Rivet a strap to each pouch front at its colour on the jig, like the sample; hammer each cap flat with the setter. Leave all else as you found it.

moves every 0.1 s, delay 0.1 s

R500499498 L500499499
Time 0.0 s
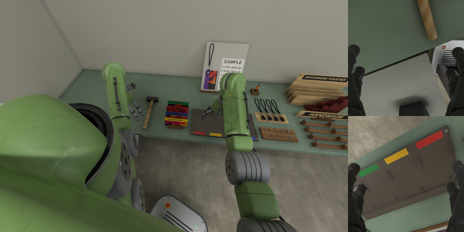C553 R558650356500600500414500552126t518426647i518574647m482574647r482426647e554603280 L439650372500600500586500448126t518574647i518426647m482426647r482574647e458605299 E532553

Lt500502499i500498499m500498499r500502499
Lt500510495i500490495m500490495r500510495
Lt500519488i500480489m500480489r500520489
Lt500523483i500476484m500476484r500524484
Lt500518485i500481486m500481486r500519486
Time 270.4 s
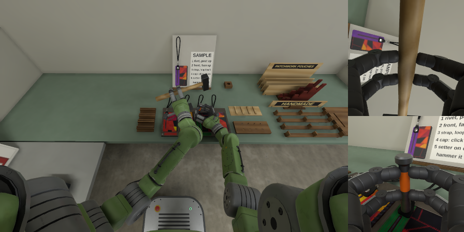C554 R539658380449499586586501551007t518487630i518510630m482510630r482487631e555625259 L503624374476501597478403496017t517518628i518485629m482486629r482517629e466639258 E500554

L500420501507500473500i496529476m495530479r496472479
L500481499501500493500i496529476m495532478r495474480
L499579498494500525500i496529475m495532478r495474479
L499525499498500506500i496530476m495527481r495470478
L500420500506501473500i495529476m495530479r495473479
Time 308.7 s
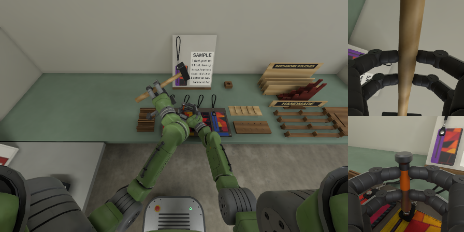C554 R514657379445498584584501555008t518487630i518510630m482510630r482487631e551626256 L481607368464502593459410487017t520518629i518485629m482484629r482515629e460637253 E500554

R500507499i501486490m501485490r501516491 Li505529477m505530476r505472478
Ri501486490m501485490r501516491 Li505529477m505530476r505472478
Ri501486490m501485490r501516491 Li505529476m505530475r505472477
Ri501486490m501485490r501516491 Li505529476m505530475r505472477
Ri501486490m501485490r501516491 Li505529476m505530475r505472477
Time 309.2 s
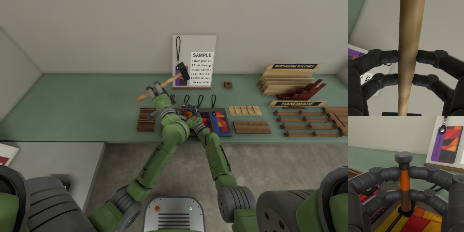C554 R514659380445497584584501555008t518487630i518510630m482510630r482487631e551628258 L481607368464502593459410486017t520518629i518485629m482484629r482515629e460637254 E500554

Ri501486490m501485490r501516491 L500500499501500499500i505529477m505530476r505472478
Ri501486490m501485490r501516491 L500510500500500502500i505529477m505530476r505472478
Ri501486490m501485490r501516491 L500530502497500509500i505529476m505530475r505472477
Ri501486490m501485490r501516491 L501585502490500527500i505529476m505530475r505472477
Ri501486490m501485490r501516491 L500617500486500536500i505529476m505530475r505472477
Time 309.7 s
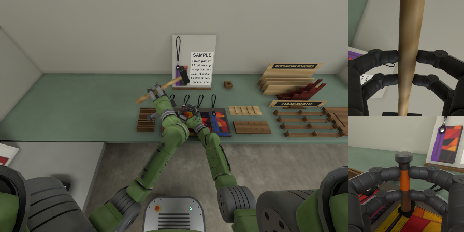C554 R514659380445497584584501555008t518487630i518510630m482510630r482487631e551628258 L481613369464501593466407488017t520518629i518485629m482484629r482516629e459638253 E500554

Ri501486490m501485490r501516491 L499524499498501506500i505529477m505529476r505471477
Ri501486490m501485490r501516491 L500419500510501473500i505530477m505529477r505471478
Ri501486490m501485490r501516491 L500479499502500493500t498481488i505529477m505531476r506474479
Ri501486491m501485491r501516492 L500577498490500524500i505530476m505531476r506473478
R499505499i501486490m501485490r501516491 L500523499497500506500i505530476m505527477r505469477
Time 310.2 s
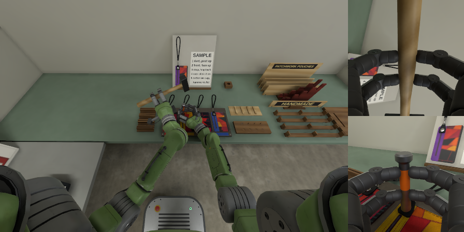C554 R514659380446497584584501555008t518487630i518510630m482510630r482487631e551628258 L481626369464501593479403493017t520517628i518485629m482486628r482518629e458640251 E500554

Ri501485490m501485490r501516491 L500420500510500474500t498482487i506530476m505529476r506472478
Ri501486491m501485491r501516492 L500480499502500493500i506529477m505531476r506474479
Ri501486491m501485491r501516492 L500578498491500524500i506529477m505530476r506473478
Ri501486490m501485490r501516491 L499524499498500506500t498482489i506530477m506527478r506470477
Ri501485490m501485490r501516491 L499420500510500474500i506529477m505529477r506472478
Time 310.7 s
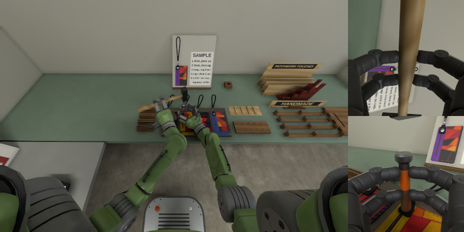C554 R514659380446497584584501555008t518487630i518510630m482511630r482487631e551628259 L481639369464501593494400499017t519518628i518485629m482485628r482516628e457641250 E500554

Ri501486490m501485490r501516491 L499481499501500494500i506529478m505531477r506474480
Ri501486491m501485491r501516492 L500580498490500524500t498482487i506530477m506530477r506473479
Ri501486490m501485490r501516491 L499524499498500506500i506530477m506527478r506470478
Ri501485490m501485490r501516491 L500420501510501474500i506529477m506529477r506472478
Ri501486491m501485491r501516492 L500481499501500494500t498480488i506529477m506531476r506474480
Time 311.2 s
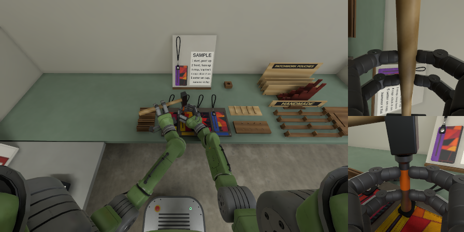C554 R514659380445497584584501555008t518487630i518510630m482510630r482487630e551628258 L481636369464501593489401496017t520519628i518485629m482483629r482514628e457641250 E500554

Ri501486491m501485491r501516492 L500579498490500524500i506529477m506530477r506473479
Ri501486490m501485490r501516491 L499524499498500506500t498482489i506530477m506527478r506470478
Ri501485490m501485490r501516491 L499420500510500474500t498481487i506529477m506529477r506472479
Ri501486491m501485491r501516492 L500481499502500493500i506529477m506531477r506474480
Ri501486491m501485491r501516492 L500580498490500524500i506530477m506530477r506473479
